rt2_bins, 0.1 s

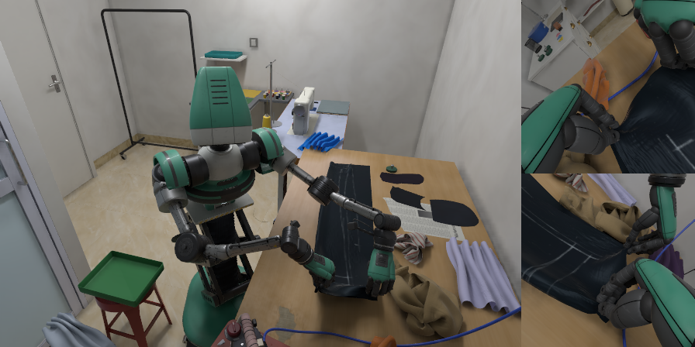R 589 91 898, 0 1 -100, 57 82 1, 0, tips 15 40 124, 23 50 124, 7 50 125, -10 43 56, -22 42 51. L 691 209 898, -1 0 -100, -65 76 1, 0, tips 16 -37 125, 22 -51 126, 5 -52 126, -13 -47 122, -27 -49 109. Base. Camera 1107 -433 1731, -74 44 -51, 51 86 -1

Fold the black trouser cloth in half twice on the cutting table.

0 128 127 131 129 127 128 255 128 128 128 128 128 128 128 128 128 128 128 128 128 128 128 128 127 131 126 127 129 255 128 128 128 128 128 128 128 128 128 128 128 128 128 128 128 128 128 128
